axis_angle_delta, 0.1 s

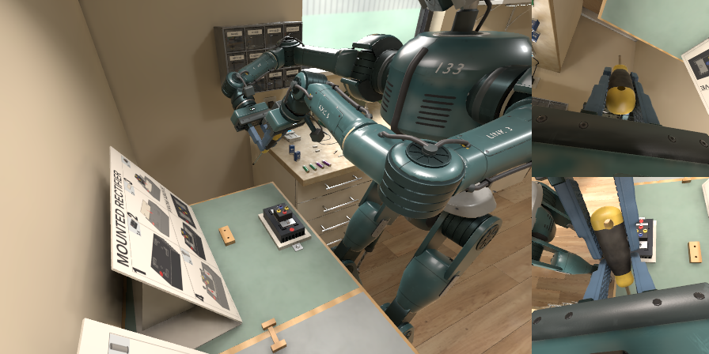R 390 -222 203, -19 70 -68, 97 26 -1, 31. L 384 -200 228, 18 -62 -77, 96 27 1, 33. Base. Camera 647 416 528, -31 -79 -54, -92 39 -5

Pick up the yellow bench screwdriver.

right position: 0.0 0.0 0.0; rotation: -0.22 0.80 0.56 0.1; gripper: 2.3
left position: 0.1 0.1 0.0; rotation: 0.35 -0.75 0.56 0.1; gripper: 0.1
base: 0.0 0.0 0.0
